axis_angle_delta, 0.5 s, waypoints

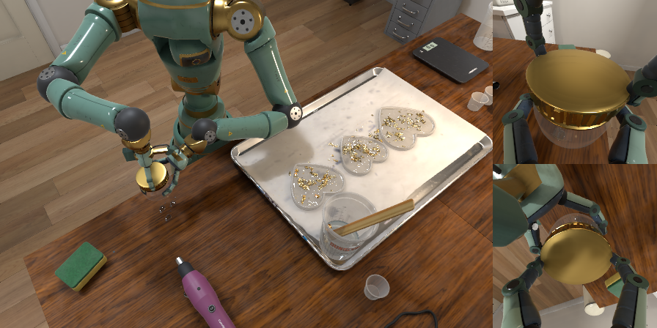R 427 -1 134, 0 0 -100, 94 35 0, 66, tips 0 -37 96, 0 40 96. L 427 2 100, 71 -60 -38, -64 -77 1, 70, tips 0 41 97, 0 -40 97. Camera 865 295 818, -59 -9 -80, -15 99 -1

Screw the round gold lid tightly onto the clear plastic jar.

right position: 0.1 -0.1 0.2; rotation: 0.00 0.00 -1.00 50.0; gripper: 5.1; thumb: 0.0 4.3 -1.5; index: 0.0 -6.2 -3.6
left position: -0.1 0.0 0.0; rotation: 0.43 -0.63 0.64 0.2; gripper: 5.6; thumb: 0.0 -4.5 -1.2; index: 0.0 6.3 -3.3
